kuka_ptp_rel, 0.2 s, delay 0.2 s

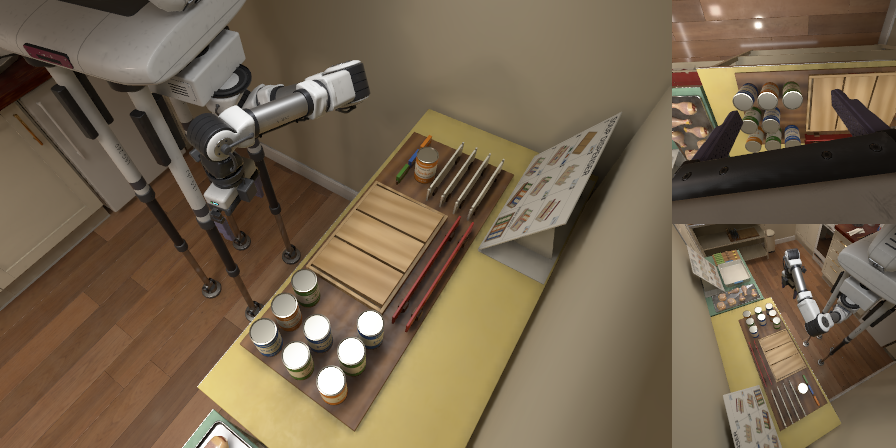R joints -10 114 62 111 57 105 69, 465 -304 355, 0 0 -100, 0 100 0, 110. Torso joints 678. Base. Camera 905 -682 1093, -28 48 -83, 91 42 -6

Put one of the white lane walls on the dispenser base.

PTP_REL {A1 -3.62, A2 -1.25, A3 -0.51, A4 1.36, A5 0.52, A6 0.32, A7 -0.04}
